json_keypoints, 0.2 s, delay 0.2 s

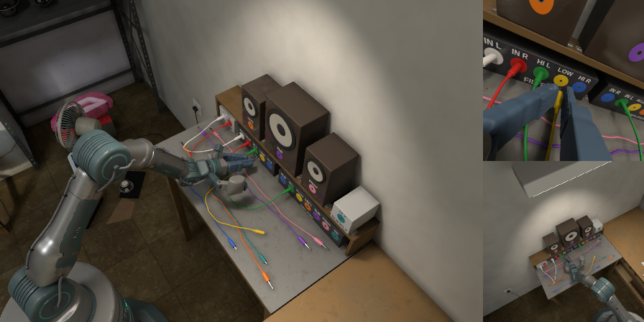R 710 322 59, 92 16 -35, 22 -97 13, 10. Base. Camera 456 -517 1167, 16 60 -78, 95 -30 -3
{"arm": {"points": [599.0, 302.8, 101.6, 706.3, 336.8, 57.3, 712.9, 308.0, 61.3]}, "base": [0.0, 0.0, 0.000]}

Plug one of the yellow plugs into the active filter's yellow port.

{"arm": {"points": [606.1, 302.0, 103.4, 714.3, 331.8, 59.8, 718.9, 312.1, 62.5]}, "base": [0.0, 0.1, 0.000]}
